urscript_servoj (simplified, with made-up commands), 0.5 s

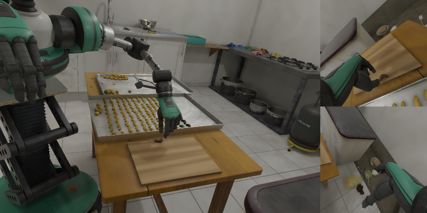R joints 96 52 -50 122 69 -105 58, 488 -167 337, 0 0 -100, 100 0 0, 96, tips 15 -12 123, 21 106 124, 4 106 125, -13 107 122, -28 104 102. L joints 30 77 -30 117 66 -48 11, 501 292 55, 0 0 -100, -91 42 0, 11, tips 15 -28 125, 15 -66 126, 6 -43 74, -10 -40 66, -22 -39 59. Torso joints 162. Base. Camera 903 -307 490, -54 74 -41, 76 63 13
right: servoj([1.6796, 0.9095, -0.8676, 2.1305, 1.2090, -1.8365, 1.0085])
right: rq_move(0)
right: set_thumb([0.015, -0.012, 0.123])
right: set_index([0.021, 0.106, 0.124])
right: set_middle([0.004, 0.106, 0.125])
right: set_ring([-0.013, 0.107, 0.122])
right: set_little([-0.028, 0.104, 0.102])
left: servoj([0.5226, 1.3412, -0.5189, 2.0418, 1.1556, -0.8430, 0.1888])
left: rq_move(225)
left: set_thumb([0.015, -0.028, 0.125])
left: set_index([0.015, -0.066, 0.126])
left: set_middle([0.006, -0.043, 0.074])
left: set_ring([-0.010, -0.040, 0.066])
left: set_little([-0.022, -0.039, 0.059])
set_torso([0.162])
set_base([0.000, 0.000, 0.0000])

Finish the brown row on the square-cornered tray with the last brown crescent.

left: servoj([0.4864, 1.3007, -0.5514, 2.0405, 1.0619, -0.8099, 0.2288])
left: rq_move(234)
left: set_thumb([0.014, -0.031, 0.125])
left: set_index([0.015, -0.061, 0.126])
left: set_little([-0.021, -0.039, 0.058])
set_base([0.000, 0.000, -0.0002])
